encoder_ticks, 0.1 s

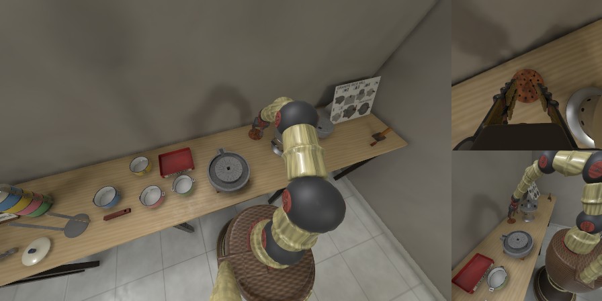R joints 13 16 60 62 -1 17 1, 732 -161 91, 41 -10 -91, -24 -97 0, 46. Torso joints 242. Head -9 57. Camera 48 179 940, 53 -8 -85, -15 -99 0
2195,2229,2727,2756,2042,2239,2063,46,242,1951,2701

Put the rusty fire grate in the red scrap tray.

2195,2262,2721,2734,2041,2235,2063,32,242,1950,2701
